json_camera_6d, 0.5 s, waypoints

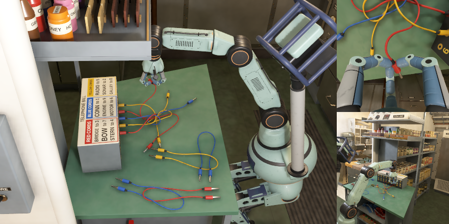R -72 -129 1666, -6 68 73, -93 -30 21, 7, tips 0 -10 131, 11 10 133, -10 -2 131. Base. Camera 1112, 2 -76 -65
{"arm": {"position": [-0.072, -0.129, 1.666], "rotation": [-0.361, 0.669, -0.650, -0.931, -0.302, 0.206], "gripper": 0.007, "thumb": [0.000, -0.010, 0.131], "index": [0.011, 0.010, 0.133], "middle": [-0.010, -0.002, 0.131]}, "base": [0.000, 0.000, 0.000]}

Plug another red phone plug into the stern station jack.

{"arm": {"position": [-0.104, -0.100, 1.621], "rotation": [0.302, 0.710, -0.637, -0.919, 0.038, -0.393], "gripper": 0.000, "thumb": [0.000, -0.001, 0.124], "index": [-0.007, -0.004, 0.118], "middle": [0.008, -0.004, 0.119]}, "base": [0.000, 0.000, 0.000]}
